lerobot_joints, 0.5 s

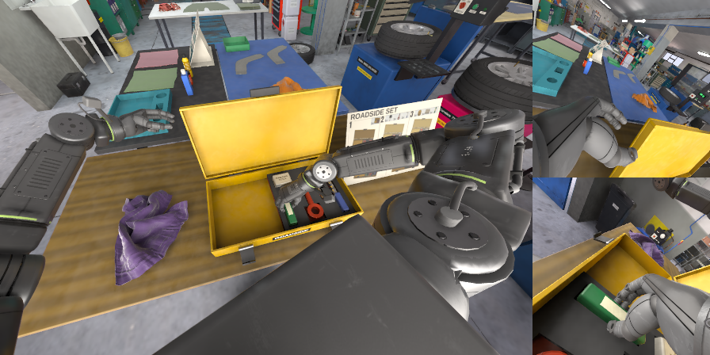R joints 75 85 -116 125 93 -27 -45, 321 -254 847, -1 0 -100, 34 94 0, 22, tips 12 21 105, 21 55 106, 5 56 105, -9 36 47, -18 35 43. L joints 66 21 -55 65 106 -49 35, 640 -25 1088, -32 -88 -34, -95 28 17, 38, tips 13 -14 104, 20 -64 105, 5 -65 105, -8 -34 55, -18 -33 50. Torso joints 753. Base. Head -31 54. Camera 116 -40 1413, 50 -31 -81, -52 -85 0
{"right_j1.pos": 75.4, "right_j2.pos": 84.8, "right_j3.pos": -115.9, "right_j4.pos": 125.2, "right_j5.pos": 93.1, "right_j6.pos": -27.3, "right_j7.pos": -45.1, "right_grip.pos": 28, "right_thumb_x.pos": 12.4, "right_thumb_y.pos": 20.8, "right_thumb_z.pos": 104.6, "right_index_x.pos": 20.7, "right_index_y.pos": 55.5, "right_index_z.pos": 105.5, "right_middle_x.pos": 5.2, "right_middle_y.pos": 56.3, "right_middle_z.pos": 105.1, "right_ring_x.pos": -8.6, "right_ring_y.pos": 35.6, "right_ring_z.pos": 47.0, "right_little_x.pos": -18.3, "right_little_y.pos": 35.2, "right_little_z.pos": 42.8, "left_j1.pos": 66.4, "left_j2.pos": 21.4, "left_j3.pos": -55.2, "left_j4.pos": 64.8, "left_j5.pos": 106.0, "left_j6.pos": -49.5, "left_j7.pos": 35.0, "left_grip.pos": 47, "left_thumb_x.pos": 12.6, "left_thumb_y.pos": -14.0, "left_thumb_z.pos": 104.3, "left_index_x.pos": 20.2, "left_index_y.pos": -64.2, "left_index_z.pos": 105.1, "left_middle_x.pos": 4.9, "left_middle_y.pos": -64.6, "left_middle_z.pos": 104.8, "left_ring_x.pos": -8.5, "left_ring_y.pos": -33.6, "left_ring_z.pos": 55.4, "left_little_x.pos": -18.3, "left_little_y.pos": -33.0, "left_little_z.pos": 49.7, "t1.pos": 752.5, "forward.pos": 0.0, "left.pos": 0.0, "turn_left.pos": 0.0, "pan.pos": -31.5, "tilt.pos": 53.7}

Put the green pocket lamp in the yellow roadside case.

{"right_j1.pos": 75.1, "right_j2.pos": 84.9, "right_j3.pos": -116.2, "right_j4.pos": 125.5, "right_j5.pos": 91.5, "right_j6.pos": -26.5, "right_j7.pos": -44.2, "right_grip.pos": 40, "right_thumb_x.pos": 12.2, "right_thumb_y.pos": 15.1, "right_thumb_z.pos": 104.6, "right_index_x.pos": 20.8, "right_index_y.pos": 61.1, "right_index_z.pos": 105.6, "right_middle_x.pos": 5.4, "right_middle_y.pos": 61.9, "right_middle_z.pos": 105.3, "right_ring_x.pos": -8.8, "right_ring_y.pos": 34.9, "right_ring_z.pos": 47.5, "right_little_x.pos": -18.1, "right_little_y.pos": 35.2, "right_little_z.pos": 42.8, "left_j1.pos": 66.4, "left_j2.pos": 21.4, "left_j3.pos": -55.2, "left_j4.pos": 64.8, "left_j5.pos": 106.0, "left_j6.pos": -49.5, "left_j7.pos": 34.9, "left_grip.pos": 47, "left_thumb_x.pos": 13.1, "left_thumb_y.pos": -14.3, "left_thumb_z.pos": 104.2, "left_index_x.pos": 20.1, "left_index_y.pos": -64.3, "left_index_z.pos": 105.0, "left_middle_x.pos": 4.8, "left_middle_y.pos": -64.7, "left_middle_z.pos": 104.8, "left_ring_x.pos": -8.6, "left_ring_y.pos": -33.9, "left_ring_z.pos": 55.5, "left_little_x.pos": -18.1, "left_little_y.pos": -33.1, "left_little_z.pos": 49.7, "t1.pos": 752.5, "forward.pos": -0.1, "left.pos": 0.0, "turn_left.pos": 0.0, "pan.pos": -31.4, "tilt.pos": 53.7}
